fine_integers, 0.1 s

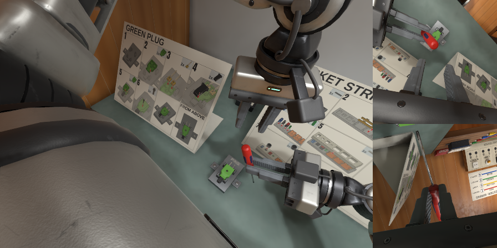R 317 67 956, -30 92 -27, -95 -31 0, 14. L 323 113 1066, 0 1 -100, -51 86 1, 32. Base. Head 46 53. Camera 92 53 1331, 42 43 -80, 72 -70 0
31708,6657,95607,-16640,12101,12693,1403,32291,11276,106614,-8255,30255,138,3209,0,0,0,7980,9202

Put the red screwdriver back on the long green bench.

31296,3721,95025,-18931,13991,10459,6,32299,11277,106926,-9191,29985,137,3209,-2,2,2,7976,9197
